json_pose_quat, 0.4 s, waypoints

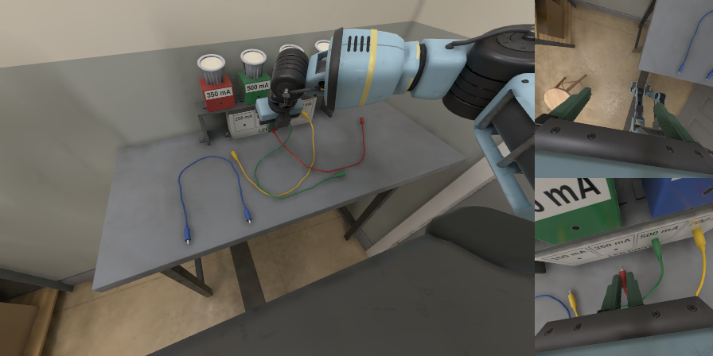R 647 -207 914, 45 -2 -89, -2 -100 1, 11. L 350 328 1134, 0 0 -100, 0 -100 0, 110. Base. Head -20 51. Camera 200 -26 1263, 59 -22 -78, -35 -94 0
{"right": {"position": [0.647, -0.207, 0.914], "rotation": [0.007, 0.972, -0.006, 0.233], "gripper": 0.011}, "left": {"position": [0.350, 0.328, 1.134], "rotation": [0.000, -1.000, 0.000, 0.000], "gripper": 0.110}, "base": [0.000, 0.000, 0.000], "head": [-0.353, 0.891]}

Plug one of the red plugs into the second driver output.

{"right": {"position": [0.662, -0.205, 0.907], "rotation": [0.008, 0.972, -0.004, 0.234], "gripper": 0.000}, "left": {"position": [0.350, 0.328, 1.135]}}
